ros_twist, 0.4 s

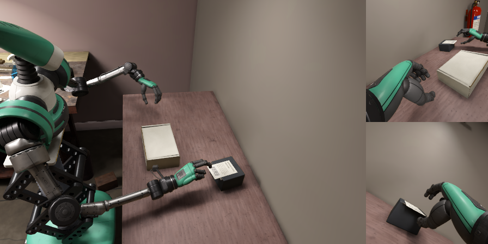R 677 -253 964, 88 18 -43, 43 7 90, 59, tips 15 9 125, 24 82 125, 6 84 125, -10 40 66, -21 39 60. L 498 224 1010, 5 -49 -87, -89 37 -27, 40, tips 15 -19 124, 21 -74 126, 4 -74 126, -12 -75 121, -28 -77 109. Base. Camera 404 -933 1805, 18 76 -63, 98 -19 6

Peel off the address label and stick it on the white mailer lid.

right_twist: {linear: {x: 0.004, y: 0.003, z: -0.060}, angular: {x: 0.00, y: 0.00, z: 0.00}}
right_gripper: {position: 0.029}
right_thumb: {thumb_x: 0.000, thumb_y: 0.026, thumb_z: 0.000}
right_index: {index_x: 0.000, index_y: -0.018, index_z: 0.000}
right_middle: {middle_x: 0.002, middle_y: -0.028, middle_z: 0.000}
right_ring: {ring_x: 0.000, ring_y: 0.000, ring_z: 0.000}
right_little: {little_x: 0.000, little_y: 0.000, little_z: 0.000}
left_twist: {linear: {x: 0.000, y: 0.000, z: 0.000}, angular: {x: 0.00, y: 0.00, z: 0.00}}
left_gripper: {position: 0.040}
left_thumb: {thumb_x: 0.000, thumb_y: 0.000, thumb_z: 0.000}
left_index: {index_x: 0.000, index_y: 0.000, index_z: 0.000}
left_middle: {middle_x: 0.000, middle_y: 0.000, middle_z: 0.000}
left_ring: {ring_x: 0.000, ring_y: 0.000, ring_z: 0.000}
left_little: {little_x: 0.000, little_y: 0.000, little_z: 0.000}
cmd_vel: {linear: {x: 0.000, y: 0.000}, angular: {z: 0.000}}
